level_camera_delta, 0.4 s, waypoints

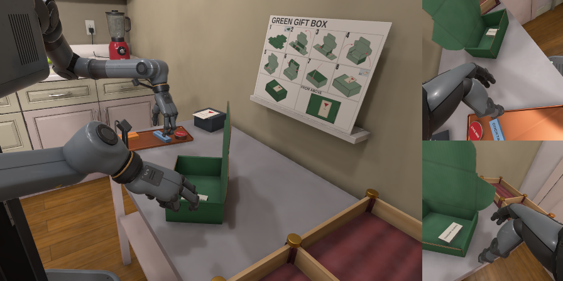R -74 393 480, 9 91 40, 98 0 -21, 84, tips 17 -4 124, 28 97 124, 6 97 125, -13 40 67. L -178 420 938, -23 96 13, -70 -26 67, 58, tips 17 -10 124, 27 -84 125, 6 -84 125, -13 -40 67. Base. Camera 529, 2 45 89, 100 -4 0

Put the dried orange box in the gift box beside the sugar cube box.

R500500500500500500499t500500499i500499500m500500500r500500500 L367517572486522479500t500500500i500500500m500500500r500500500
